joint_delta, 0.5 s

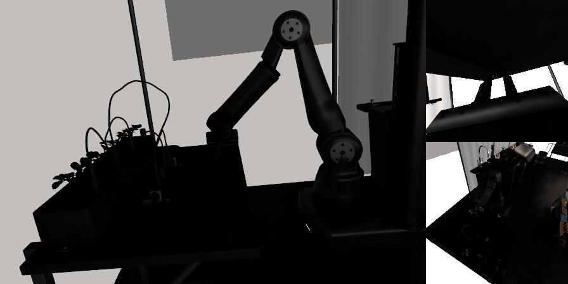R joints 9 25 108 -67 60 -56, 407 -235 15, 0 -81 -59, 100 0 0, 27. Torso joints 341. Base. Camera 379 865 348, 6 -96 -27, -99 -3 -11

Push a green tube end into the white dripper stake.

R501501501500496503473 B500500500
